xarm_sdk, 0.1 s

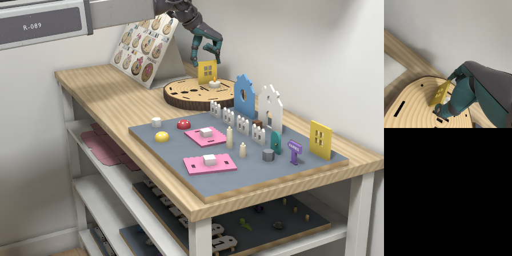R 807 89 103, -3 0 -100, 100 -3 -3, 39, tips 15 5 123, 15 85 123, 7 33 70, -8 29 64, -18 31 56. Base. Camera 16 -1348 505, 42 83 -36, 89 -46 -3
arm.set_servo_cartesian([806.6, 89.1, 102.8, -178.3, 0.2, 88.3])
arm.set_gripper_position(358)
arm.move_thumb(15.0, 4.8, 122.6)
arm.move_index(15.2, 85.3, 122.7)
arm.move_middle(6.5, 32.7, 70.0)
arm.move_ring(-7.9, 28.6, 64.4)
arm.move_little(-17.7, 30.9, 56.3)
base.move(0.0, 0.0, 0.0)

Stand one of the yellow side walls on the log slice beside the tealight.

arm.set_servo_cartesian([806.8, 88.9, 109.2, -178.3, 0.2, 88.3])
arm.set_gripper_position(438)
arm.move_thumb(15.0, -1.2, 122.1)
arm.move_index(15.2, 93.5, 121.2)
arm.move_middle(6.5, 33.2, 77.5)
arm.move_ring(-8.1, 28.6, 67.3)
arm.move_little(-17.7, 30.9, 61.3)
base.move(-0.1, -0.1, 0.0)
